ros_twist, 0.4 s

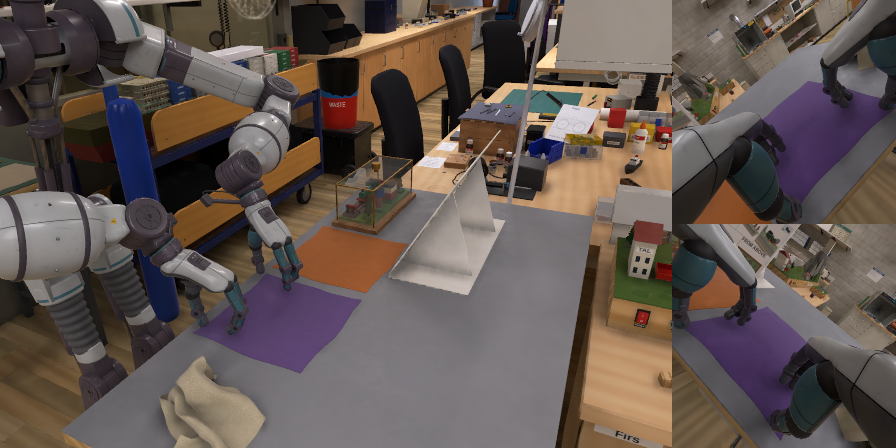R 547 -135 875, 0 0 -100, 97 24 0, 45, tips 22 25 154, 30 90 155, 6 91 155. L 560 60 879, 0 0 -100, -96 28 0, 72, tips 21 -9 153, 30 -111 155, 6 -91 154. Base. Camera 1164 -799 1506, -41 80 -44, 90 44 -3

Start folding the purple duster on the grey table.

right_twist: {linear: {x: 0.000, y: 0.000, z: 0.000}, angular: {x: 0.00, y: 0.00, z: 0.00}}
right_gripper: {position: 0.045}
right_thumb: {thumb_x: 0.000, thumb_y: 0.000, thumb_z: 0.000}
right_index: {index_x: 0.000, index_y: 0.000, index_z: 0.000}
right_middle: {middle_x: 0.000, middle_y: 0.000, middle_z: 0.000}
left_twist: {linear: {x: 0.000, y: 0.000, z: 0.000}, angular: {x: 0.00, y: 0.00, z: 0.00}}
left_gripper: {position: 0.049}
left_thumb: {thumb_x: 0.000, thumb_y: -0.029, thumb_z: 0.000}
left_index: {index_x: 0.000, index_y: 0.035, index_z: 0.000}
left_middle: {middle_x: 0.000, middle_y: 0.000, middle_z: 0.000}
cmd_vel: {linear: {x: 0.000, y: 0.000}, angular: {z: 0.000}}
